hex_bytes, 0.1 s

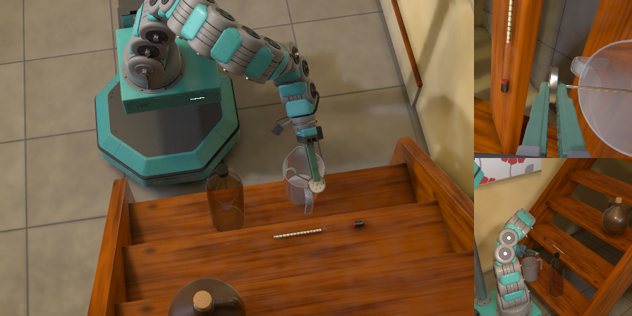R 151 1810 862, 19 57 -80, -21 82 53, 8. Camera 1812, -3 89 45, 100 3 0

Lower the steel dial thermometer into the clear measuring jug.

7FF806802800800800EFF
